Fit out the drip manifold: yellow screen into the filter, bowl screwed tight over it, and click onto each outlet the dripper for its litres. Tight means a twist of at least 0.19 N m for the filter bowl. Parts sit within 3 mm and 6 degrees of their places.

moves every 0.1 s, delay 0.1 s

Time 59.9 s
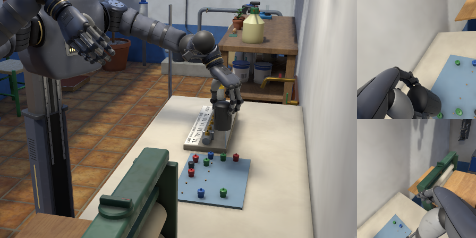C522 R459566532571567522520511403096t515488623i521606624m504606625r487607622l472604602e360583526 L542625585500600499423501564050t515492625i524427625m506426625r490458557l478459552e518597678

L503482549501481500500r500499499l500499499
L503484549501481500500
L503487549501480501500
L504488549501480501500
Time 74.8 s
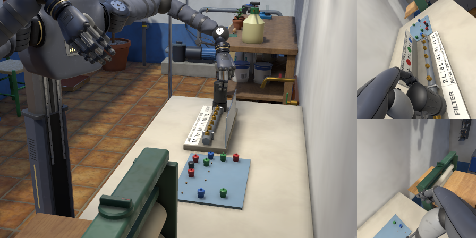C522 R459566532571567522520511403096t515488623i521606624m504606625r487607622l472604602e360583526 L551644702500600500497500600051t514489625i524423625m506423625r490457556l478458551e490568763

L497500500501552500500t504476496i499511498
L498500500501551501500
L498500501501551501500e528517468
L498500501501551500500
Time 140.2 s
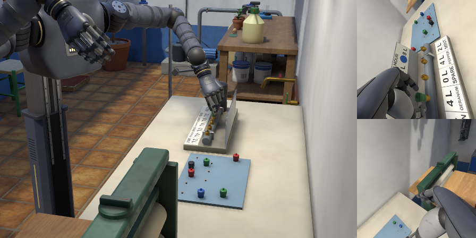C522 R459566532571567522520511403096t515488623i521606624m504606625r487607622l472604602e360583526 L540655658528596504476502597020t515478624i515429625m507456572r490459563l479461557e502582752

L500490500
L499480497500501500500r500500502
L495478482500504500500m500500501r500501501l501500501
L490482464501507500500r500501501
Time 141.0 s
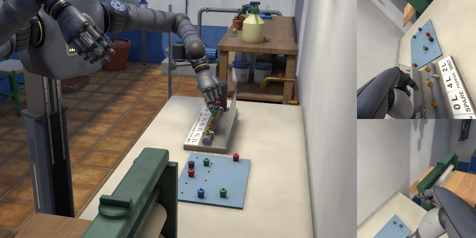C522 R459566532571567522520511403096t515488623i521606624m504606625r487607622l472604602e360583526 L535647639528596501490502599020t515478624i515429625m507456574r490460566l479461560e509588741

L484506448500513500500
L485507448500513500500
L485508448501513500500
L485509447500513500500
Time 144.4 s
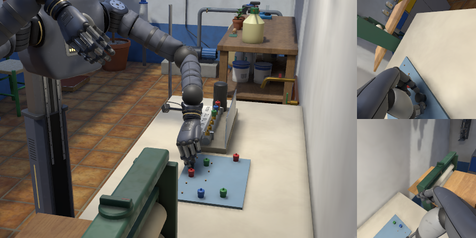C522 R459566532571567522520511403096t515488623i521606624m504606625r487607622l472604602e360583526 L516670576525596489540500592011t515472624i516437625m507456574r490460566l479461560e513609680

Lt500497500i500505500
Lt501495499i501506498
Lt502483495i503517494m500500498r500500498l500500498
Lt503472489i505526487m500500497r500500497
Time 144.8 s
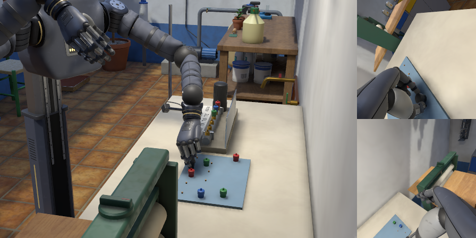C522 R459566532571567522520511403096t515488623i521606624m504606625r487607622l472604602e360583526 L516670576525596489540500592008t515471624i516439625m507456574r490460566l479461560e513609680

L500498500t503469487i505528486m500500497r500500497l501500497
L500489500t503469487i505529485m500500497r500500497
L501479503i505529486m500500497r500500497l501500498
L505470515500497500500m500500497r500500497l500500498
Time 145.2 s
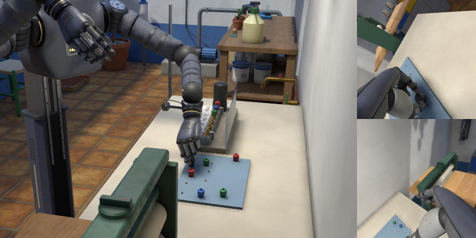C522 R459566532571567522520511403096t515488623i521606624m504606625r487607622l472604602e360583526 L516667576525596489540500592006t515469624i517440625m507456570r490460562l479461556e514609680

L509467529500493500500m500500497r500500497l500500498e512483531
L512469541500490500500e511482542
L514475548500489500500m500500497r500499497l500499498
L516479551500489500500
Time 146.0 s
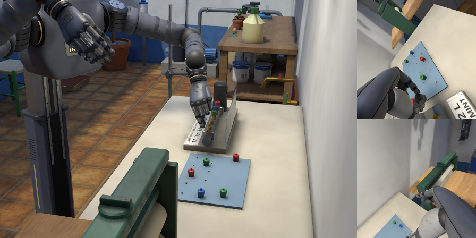C522 R459566532571567522520511403096t515488623i521606624m504606625r487607622l472604602e360583526 L527647611527596497512500599006t515469624i516440625m507456564r490459557l479459552e518597713

L516491554500488500500
L516494554501489500500t504470487r500498499l500499499
L515498551501490500500
L512505540500492501500
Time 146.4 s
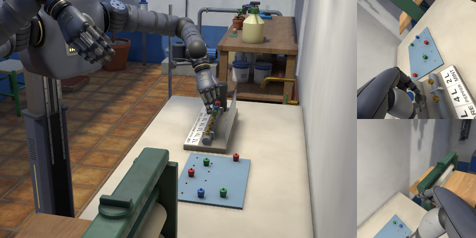C522 R459566532571567522520511403096t515488623i521606624m504606625r487607622l472604602e360583526 L534644634528596501495500600006t515469624i516440625m507455563r490457556l478458551e512590734

L509511528500494501500
L505509514
L502504504
hold
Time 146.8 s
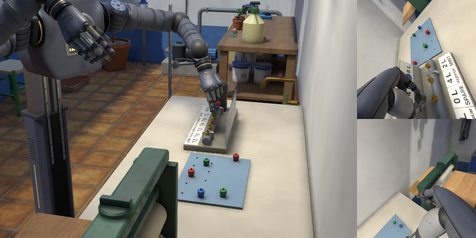C522 R459566532571567522520511403096t515488623i521606624m504606625r487607622l472604602e360583526 L537647645526596503488500599006t515469624i516440625m507455563r490457556l478458551e507586744

hold
L499506499500500499500
L499512499499500499500
L499515499
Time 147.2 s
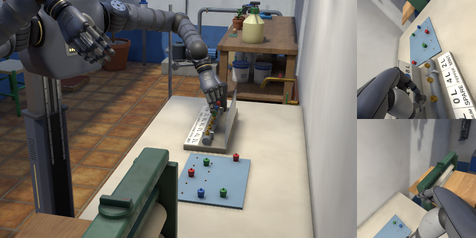C522 R459566532571567522520511403096t515488623i521606624m504606625r487607622l472604602e360583526 L537649644527596503488500599006t515469624i516440625m507455563r490457556l478458551e507586744

L500513500499500500500
L500510500
L500507500
L500505500
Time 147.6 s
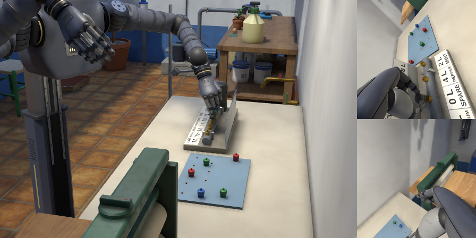C522 R459566532571567522520511403096t515488623i521606624m504606625r487607622l472604602e360583526 L537654644527596502488502599006t515469624i516440625m507455563r490457556l478458551e507588743

L500504500
L500503500
hold
hold
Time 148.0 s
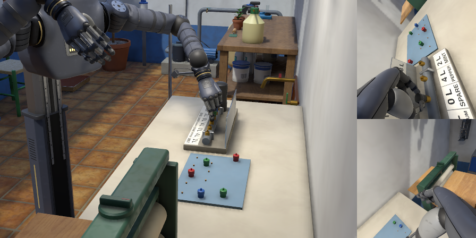C522 R459566532571567522520511403096t515488623i521606624m504606625r487607622l472604602e360583526 L537655644527596502488502599006t515469624i516440625m507455563r490457556l478458551e507589743

hold
L501503501t506459478i509539476
L502506501499500500500t507457476i510542473
L502508501498500500500t507455475i510543472
L503511501498500500500
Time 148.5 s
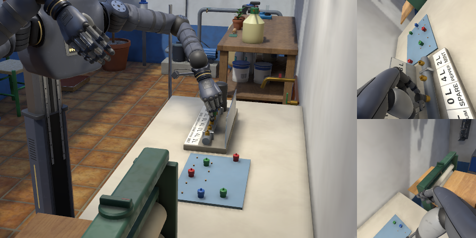C522 R458566532571567522520511403096t515488623i521606624m504606625r487607622l472604602e360583526 L537656644527596501488503599006t515468623i516440625m507455563r490457556l478458551e507589743

L504513501499500500500
L504514501
L505515501500500501500e502501497
L505516501
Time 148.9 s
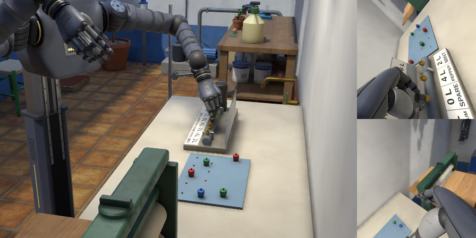C522 R457565532571567522520510403096t515488623i521606624m504606625r487607622l472604602e360583526 L537656644528596498488505599006t515468623i516440625m507455563r490457556l478458551e507589744

hold
hold
hold
L503508500502500501500
L501502500503500501500
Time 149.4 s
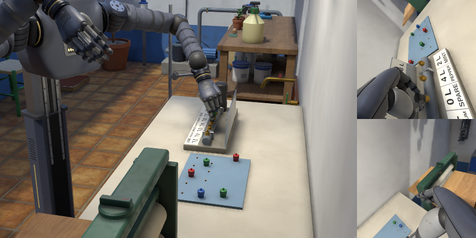C522 R457565532571567522520510403096t515488623i521606624m504606625r487607622l472604602e360583526 L537657644528596498489506599006t515468623i516440625m507455563r490457556l478458551e507588744

L501499500503500501500t507456475i510545471
L500497500
L500497500501500500500
hold
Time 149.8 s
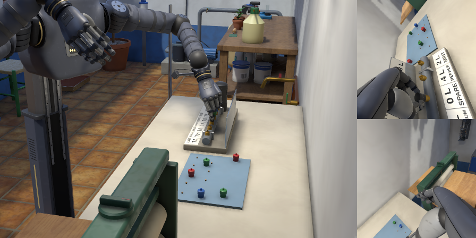C522 R459566532571567522520511403096t515488623i521606624m504606625r487607622l472604602e360583526 L537656644527596501489502599005t515467623i516439625m507455563r490457556l478458551e507588743

L500498499
hold
Lt504466484i507537481
Lt501488496i502514496
Lt500501500i500499500
Lt500501500i500497500
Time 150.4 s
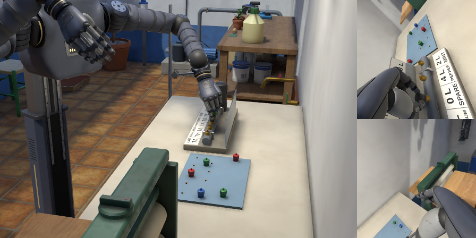C522 R459566532571567522520511403096t515488623i521606624m504606625r487607622l472604602e360583526 L537656644527596501489502599007t515469624i516439626m507455563r490457556l478458551e507588743

Lt500502499i500496499
Lt500502499i500496499
Lt500508500i500493500m500501505r500502504l501502503
Li499495501m500502507r500501503l501503504
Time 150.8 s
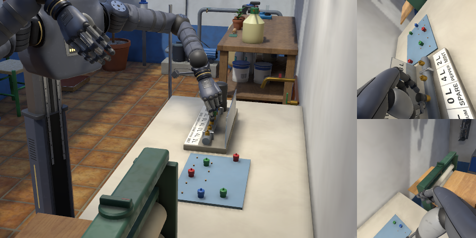C522 R459566532571567522520511403096t515488623i521606624m504606625r487607622l472604602e360583526 L537655644527596501488502599012t515472623i516434625m507455563r490457556l478458551e507588743

Lt499505501m499502507r500502507l500501504
Lm499500506r500500504l500501502
Lm500500505r500500504l500500502
Lt500499500m500500502r500500502
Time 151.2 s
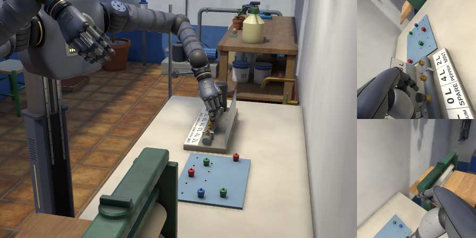C522 R459566532571567522520511403096t515488623i521606624m504606625r487607622l472604602e360583526 L537655644527596501488502599020t515478624i515429626m506457572r490459562l478460555e507588743

L500499500m500500502r500500502l500500502
L500491500r500500502
L500482498l500500502
L498478485500502500500r500501501
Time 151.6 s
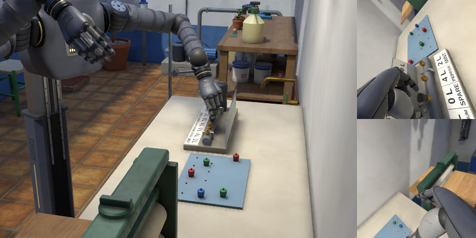C522 R459566532571567522520511403096t515488623i521606624m504606625r487607622l472604602e360583526 L537653644527596501488502599019t515477624i515429626m506457574r490459565l478460557e507588743

L496480470500505500500r500501501l501500501
L495489458501508500500l501500501
L494498452501509500500
L494504449500509500500l500501501
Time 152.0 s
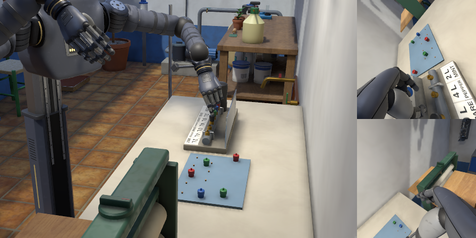C522 R459566532571567522520510403096t515488623i521606624m504606625r487607622l472604602e360583526 L535647631527596500497501600019t515477624i515429626m506457574r490460566l479460559e512590736

L494506450500510500500
L494508451500511499500e512511454
L494510451500510499500
L494511451500510500500
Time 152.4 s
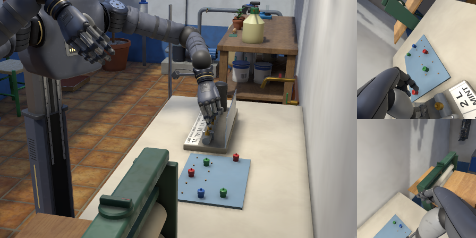C522 R459566532571567522520511403096t515488623i521606624m504606625r487607622l472604602e360583526 L533649609527596496512501599019t515477624i515429626m506457574r490460566l478461560e518596716

L494513452500510500500
L495514453500509499500
L494516457500508499500
L495516466500506500500
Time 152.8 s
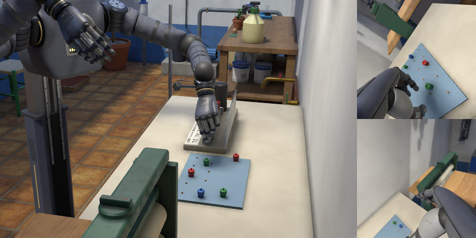C522 R459566532571567522520511403096t515488623i521606624m504606625r487607622l472604602e360583526 L530656587526596493527499596019t515477624i515429626m506457574r490460566l478461560e518602691

L497515477500504500500
L499509489499502500500
hold
hold
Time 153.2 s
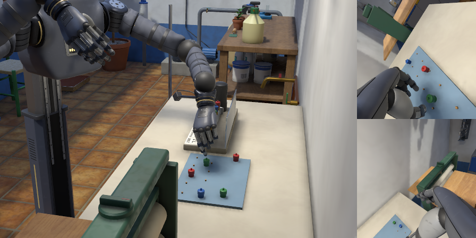C522 R459566532571567522520511403096t515488623i521606624m504606625r487607622l472604602e360583526 L529661580526596492531500595019t515477624i515429626m506457574r490460566l478461560e517604684

hold
hold
hold
L500508500
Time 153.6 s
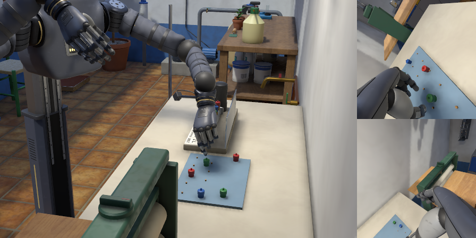C522 R459566532571567522520511403096t515488623i521606624m504606625r487607622l472604602e360583526 L529660580526596492530500595019t515477624i515429626m506457574r490460566l478461560e517604685

L499515501
L499518501
L500517500
L500515500
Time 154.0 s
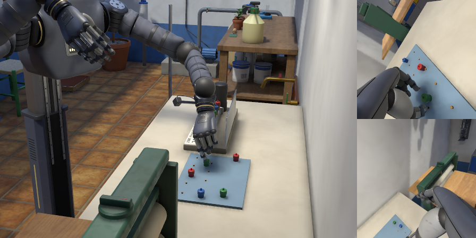C522 R459566532571567522520511403096t515488623i521606624m504606625r487607622l472604602e360583526 L529666581526596492530500595019t515477624i515429626m506457574r490460566l478461560e516606685

L500512500
Le501499498
L499502500
hold
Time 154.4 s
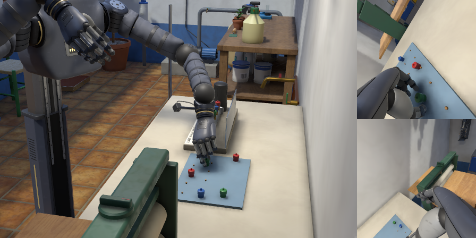C522 R459566532571567522520511403096t515488623i521606624m504606625r487607622l472604602e360583526 L528670580526596492530500595019t515477624i515429626m506457574r490460566l478461560e515608684

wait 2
Lt500496500i500506500
Lt500495500
Li500507499
Lt500496500i500507500
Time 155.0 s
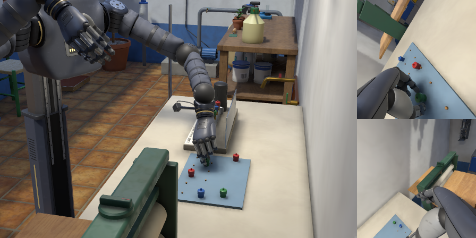C522 R459566532571567522520511403096t515488623i521606624m504606625r487607622l472604602e360583526 L528670581526596492530500595013t515474624i515434626m506457574r490460566l478461560e515608684

Lt500496500
Lt500496500i501505500
Lt500495499i501507498
Lt502483495i503518493m500500497r500500497l501499498
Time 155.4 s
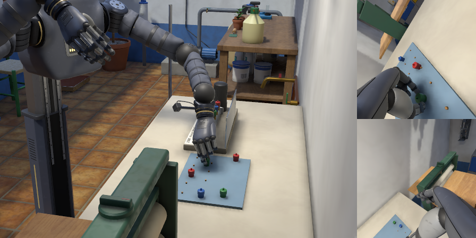C522 R459566532571567522520511403096t515488623i521606624m504606625r487607622l472604602e360583526 L528670580526596491530500595008t515471625i515439626m506457574r490460566l478461560e515608684

Lt503471488i505528486
Lt504468487i506530485m500500497r500500497l501499497
L500499500t504468486i506530485m500500497r500500497
L500492500m500500497r500500497l500500498
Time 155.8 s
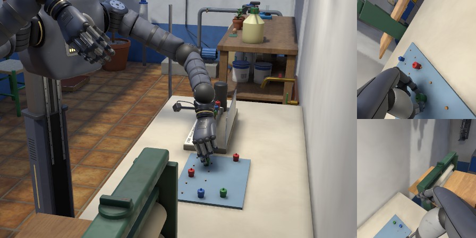C522 R459566532571567522520511403096t515488623i521606624m504606625r487607622l472604602e360583526 L528670581526596492530500595006t514470624i516441625m506457571r490460563l479460557e515608684

L500482502m500500497r500500497l500500498
L501473510500498500500m500500497r500500497l500500498
L502468520500496500500
L504470532500494500500i506531485m500500497r500499497l500499498
